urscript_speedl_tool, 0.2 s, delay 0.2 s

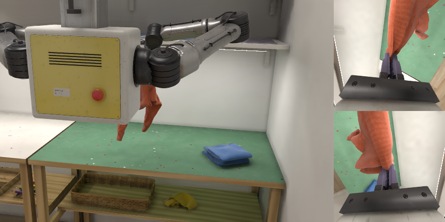R -75 227 1502, -17 74 65, 11 -64 76, 4. L -284 226 1533, 34 74 58, -12 64 -76, 4. Base. Camera 1456, 1 29 96, 100 -3 0

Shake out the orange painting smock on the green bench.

speedl(in_tool([0.000, 0.000, 0.000, 0.00, 0.00, 0.00]), a=5) # right
rq_move(249) # right
speedl(in_tool([0.000, 0.000, 0.000, 0.00, 0.00, 0.00]), a=5) # left
rq_move(255) # left
set_base([0.000, 0.000, 0.00])
